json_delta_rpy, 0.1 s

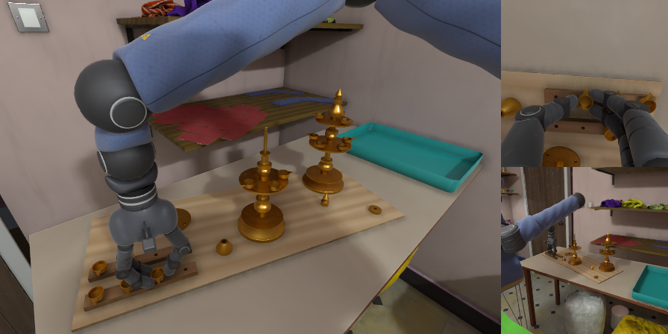R 664 104 43, 0 0 -100, 17 99 0, 19, tips 0 -23 177, 15 19 178, -15 19 178. Camera 282 136 478, 73 -48 -49, -55 -84 2

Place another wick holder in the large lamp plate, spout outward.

{"arm": {"position": {"x": 0.3, "y": 0.0, "z": 2.7}, "grip": 0.02}}
